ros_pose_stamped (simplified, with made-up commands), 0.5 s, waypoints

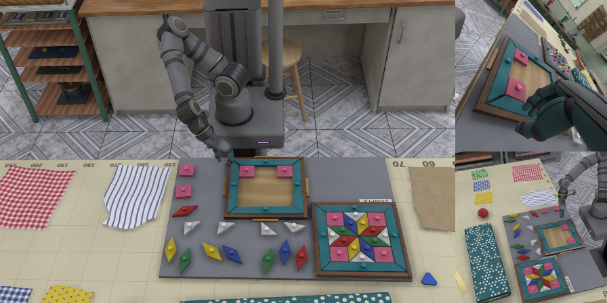R 338 -17 74, 0 0 -100, 44 90 0, 19, tips 13 23 105, 20 55 105, 5 55 105. Base. Camera 1477 152 1270, -70 -9 -71, -6 100 -7
pose: {position: {x: 0.3377, y: -0.0172, z: 0.0745}, orientation: {x: 0.227, y: 0.974, z: 0.001, w: 0.002}}
gripper: {position: 0.0187}
thumb: {thumb_x: 0.0132, thumb_y: 0.0234, thumb_z: 0.1047}
index: {index_x: 0.0201, index_y: 0.0546, index_z: 0.1055}
middle: {middle_x: 0.0052, middle_y: 0.0547, middle_z: 0.1053}
base: {forward: 0.0000, left: 0.0000, turn_left: 0.000}

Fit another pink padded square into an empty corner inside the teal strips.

pose: {position: {x: 0.3324, y: -0.1434, z: 0.0667}, orientation: {x: 0.403, y: 0.915, z: 0.001, w: 0.000}}
gripper: {position: 0.0178}
thumb: {thumb_x: 0.0123, thumb_y: 0.0243, thumb_z: 0.1047}
index: {index_x: 0.0200, index_y: 0.0546, index_z: 0.1055}
